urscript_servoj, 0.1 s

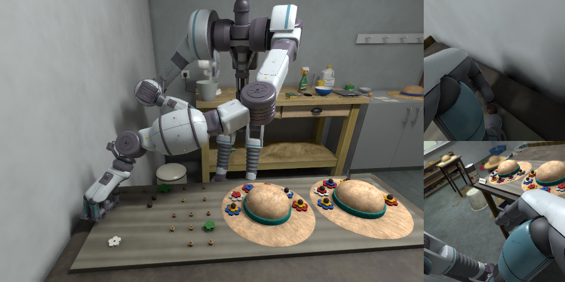R joints -9 48 3 136 103 -85 -5, 222 -174 202, -69 37 -62, 51 86 -4, 119, tips 21 -14 152, 30 130 154, 6 130 155. L joints 74 -2 -91 60 30 -54 78, 769 -282 16, 2 -14 -99, -99 11 -3, 13, tips 24 -35 133, 26 -82 135, 9 -55 92. Torso joints 550. Base. Camera 1189 247 541, -86 -30 -41, -32 95 -1
servoj([-0.1626, 0.8433, 0.0493, 2.3665, 1.8010, -1.4754, -0.0791]) # right
rq_move(0) # right
set_thumb([0.021, -0.014, 0.152]) # right
set_index([0.030, 0.130, 0.154]) # right
set_middle([0.006, 0.130, 0.155]) # right
servoj([1.2957, -0.0418, -1.5963, 1.0429, 0.5202, -0.9493, 1.3557]) # left
rq_move(228) # left
set_thumb([0.024, -0.035, 0.133]) # left
set_index([0.026, -0.082, 0.135]) # left
set_middle([0.009, -0.055, 0.092]) # left
set_torso([0.550])
set_base([0.000, 0.000, 0.0000])

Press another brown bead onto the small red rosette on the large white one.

servoj([-0.1609, 0.8433, 0.0490, 2.3657, 1.8016, -1.4757, -0.0790]) # right
servoj([1.2953, -0.0424, -1.5967, 1.0406, 0.5188, -0.9474, 1.3559]) # left
rq_move(240) # left
set_thumb([0.024, -0.039, 0.134]) # left
set_index([0.026, -0.078, 0.136]) # left
set_base([0.000, 0.000, 0.0001])
